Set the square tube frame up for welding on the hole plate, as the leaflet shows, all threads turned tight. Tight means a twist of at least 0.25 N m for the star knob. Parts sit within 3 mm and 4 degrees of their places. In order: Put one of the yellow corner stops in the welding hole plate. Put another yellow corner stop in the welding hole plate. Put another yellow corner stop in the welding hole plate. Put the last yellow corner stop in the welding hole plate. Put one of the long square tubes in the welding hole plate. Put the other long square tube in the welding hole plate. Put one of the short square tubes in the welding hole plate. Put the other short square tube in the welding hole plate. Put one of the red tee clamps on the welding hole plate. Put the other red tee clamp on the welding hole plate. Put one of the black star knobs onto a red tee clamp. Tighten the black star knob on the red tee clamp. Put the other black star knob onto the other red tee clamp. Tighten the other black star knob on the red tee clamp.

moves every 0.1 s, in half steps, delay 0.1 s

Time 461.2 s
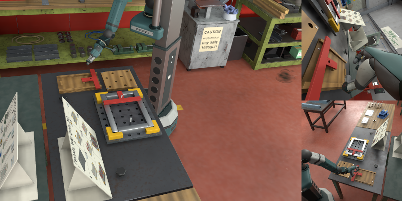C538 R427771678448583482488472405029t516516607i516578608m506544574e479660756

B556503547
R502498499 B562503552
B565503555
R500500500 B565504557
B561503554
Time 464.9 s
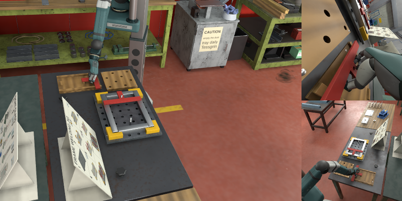C538 R429796669464593491525500403022t516521607i517572608m506544574e448673749

Ri500495500
Rt500501500i500495500
Rt500503500i500495500
Rt500504500i500501500
Rt501504500
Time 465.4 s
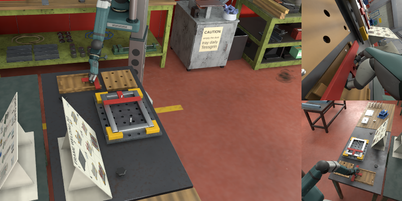C538 R429796669464593491525500403016t517524607i517567608m506544574e448673749

Rt501502499i501496499
Rt501507497i502489496m500500498
Rt501512495i503484493m500500497
Rm500500497
Rt501514495i502485494m500500497
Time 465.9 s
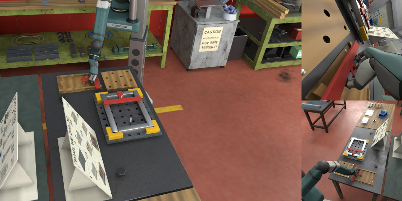C538 R429796669464593491525500403013t517526606i518565607m506544571e448673749

Rm500500497
Rt502515494i503485493m500500497
Ri503484492m500500497
Rm500500497
Rm500500497
hold
R498500501m500500497
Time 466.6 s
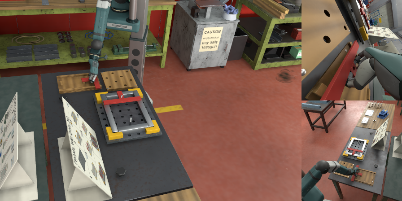C538 R429796669464593491525500403013t517527607i517565608m506544565e448673749

hold
hold
R498486501m500501499
R498474501
R497462499
R497458499
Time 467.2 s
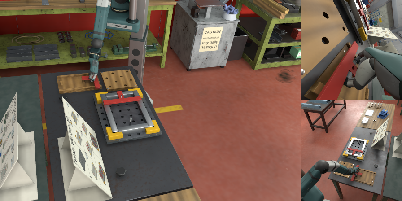C538 R429792669464593491525500403013t518526607i517565608m506545563e448670750

R498452501
R501442502
R502430499
R503426501
R502436503506496501500
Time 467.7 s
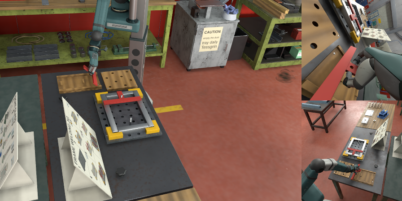C538 R429778669463593490525500403014t519526607i517565608m506545563e449660756

R503450505511490505500
R505470507516486509500
R507484510521480510500
R509492513529472514500t499515493
R510492515535464515500
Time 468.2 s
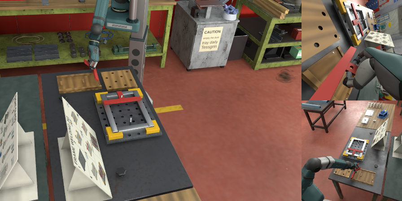C538 R429771672456590499539518410014t519526607i517565608m506545563e451656759

R511494519537460516500
R509492520538458513500
R510494522538456510500
R510494522539456507500
R509494520538456506500
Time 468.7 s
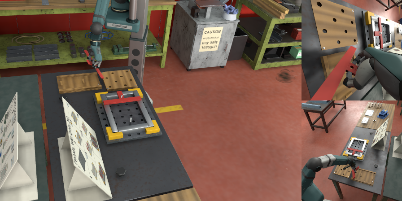C538 R431770677445583509565550443013t518527607i517565608m506545563e452659756

R508492522537454504500
R509494523536452499500
R509494523537452497500
R506494523535454495500
R504492524536454492500
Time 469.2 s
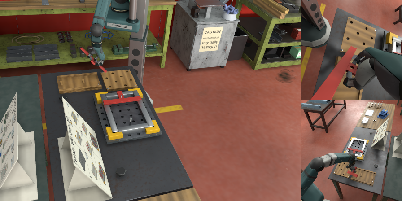C538 R433769683441580510580560493013t518527607i517565608m506545563e452665752

R504492524536454490500
R504494524536454485500
R504494524535454483500
R504492524534456482500
R506490523533458477500
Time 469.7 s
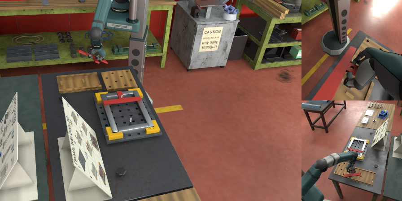C538 R434768689448584511579543544013t517527607i517565608m506545563e452674747

R505492521533458475500
R505492521534460472500
R505492521533464470500
R504492519528470474500
R503494515521478478500
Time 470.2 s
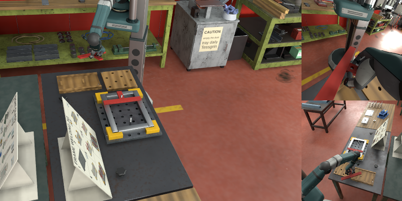C538 R435766694465591520563508577013t516527607i517565608m506545563e451687743

R504494509514486485500
R505496507509492492500
hold
hold
hold
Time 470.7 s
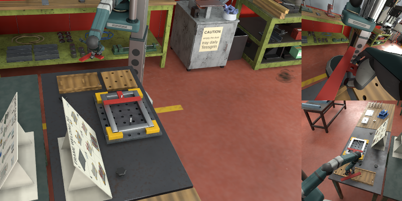C538 R435766696470592524558497582013t516527607i517565608m506545563e450692742

B499500499
B495500495
B489500490
B483500484
B477500479
B472501473
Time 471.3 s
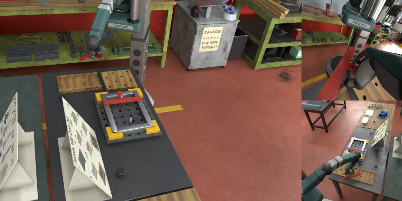C538 R436766697471592525561497579013t516527607i517565608m506545563e454692742

B466501468
R501494502 B461501464
R503496501 B456502460
B451502455
R500496500 B447502452
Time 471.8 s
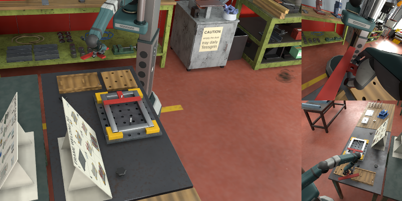C538 R439766700475592529571497571013t516527607i517565608m506545563e464692743

B443503448
R503496501 B439503443
B435504441
B433504438
B430504436
